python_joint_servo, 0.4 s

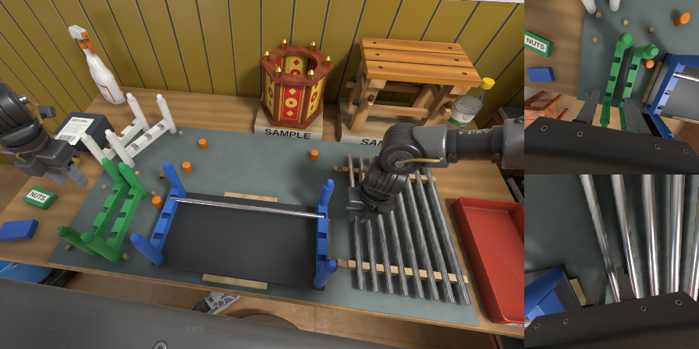R joints 84 25 -120 99 -59 -10 -19, 480 -209 56, 0 0 -100, 2 -100 1, 19. L joints 114 75 -121 117 -81 2 -49, 385 500 230, 0 1 -100, 1 -100 -1, 43. Torso joints 851. Base. Head 9 54. Camera 122 11 717, 58 9 -81, 15 -99 0
right.servo_j([1.473, 0.439, -2.097, 1.721, -1.022, -0.174, -0.328])
right.gripper.move(0.019)
left.servo_j([1.992, 1.317, -2.106, 2.047, -1.415, 0.026, -0.852])
left.gripper.move(0.043)
torso.move(0.851)
base.move(0.000, 0.000, 0.000)
head.move(0.150, 0.950)

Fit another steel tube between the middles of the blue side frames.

right.servo_j([1.451, 0.435, -2.102, 1.699, -1.007, -0.186, -0.344])
left.servo_j([1.991, 1.317, -2.106, 2.046, -1.414, 0.027, -0.853])
